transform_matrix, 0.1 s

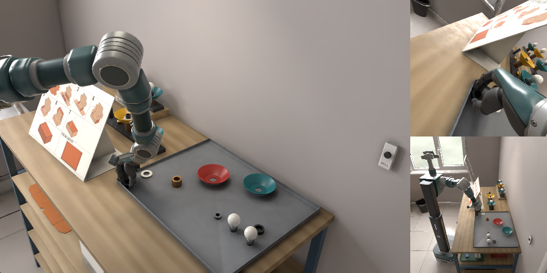R 61 -472 20, 0 1 -100, 97 26 0, 22, tips 15 29 123, 24 65 125, 6 67 125, -10 40 64, -21 39 58. Base. Camera -910 -245 787, 76 -40 -52, -44 -90 3
matrix: -0.260 0.966 0.002 0.061 0.966 0.260 0.009 -0.472 0.008 0.004 -1.000 0.020; gripper: 0.022; thumb: 0.015 0.029 0.123; index: 0.024 0.065 0.125; middle: 0.006 0.067 0.125; ring: -0.010 0.040 0.064; little: -0.021 0.039 0.058
base: 0.000 0.000 0.000

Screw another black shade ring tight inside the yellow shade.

matrix: -0.260 0.965 0.002 0.061 0.965 0.260 0.009 -0.472 0.008 0.004 -1.000 0.020; gripper: 0.007; thumb: 0.018 0.053 0.115; index: 0.022 0.052 0.120; middle: 0.005 0.054 0.120; ring: -0.010 0.040 0.061; little: -0.020 0.040 0.055
